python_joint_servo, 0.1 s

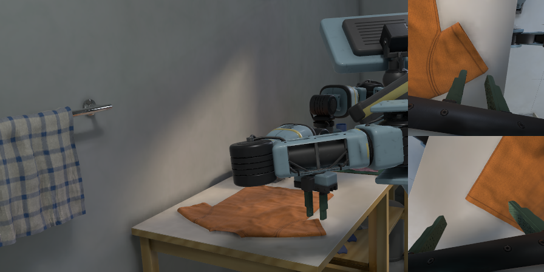R joints 128 44 -91 127 94 -90 -52, 408 -160 863, 0 0 -100, 70 71 0, 110. L joints 120 43 -94 142 84 -88 -4, 321 151 810, -1 0 -100, -97 23 1, 33. Torso joints 314. Base. Camera -145 1328 1280, 57 -80 -18, -82 -56 -7
right.servo_j([2.232, 0.765, -1.581, 2.209, 1.646, -1.571, -0.916])
right.gripper.move(0.110)
left.servo_j([2.090, 0.759, -1.634, 2.484, 1.471, -1.539, -0.077])
left.gripper.move(0.033)
torso.move(0.314)
base.move(0.000, 0.000, 0.000)

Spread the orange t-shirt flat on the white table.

right.servo_j([2.221, 0.766, -1.586, 2.209, 1.632, -1.565, -0.917])
right.gripper.move(0.103)
left.servo_j([2.085, 0.759, -1.637, 2.482, 1.464, -1.537, -0.078])
